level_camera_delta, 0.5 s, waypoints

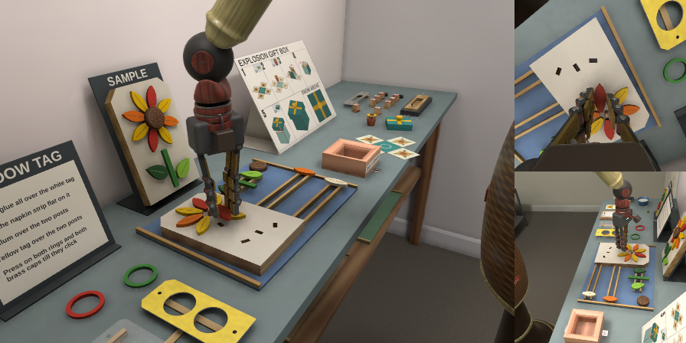R -77 389 666, 2 100 0, -89 2 -46, 23. Camera 465, -1 43 90, 100 3 0

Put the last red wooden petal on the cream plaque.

R495509496500487501492
